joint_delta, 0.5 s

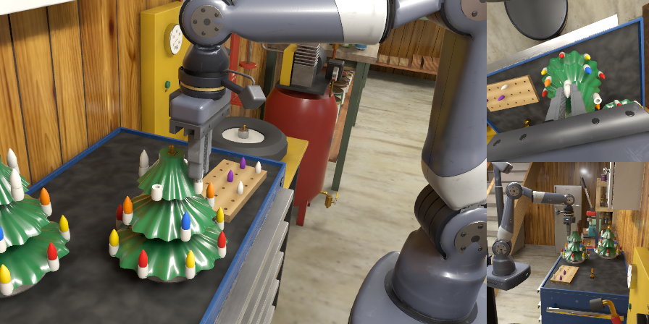R joints -33 21 74 0 85 23, 426 236 190, 0 0 -100, -17 99 0, 12. Torso joints 524. Base. Camera 89 762 529, 40 -79 -46, -87 -49 9

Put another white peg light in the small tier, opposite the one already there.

R500504513500485500495 B500500500
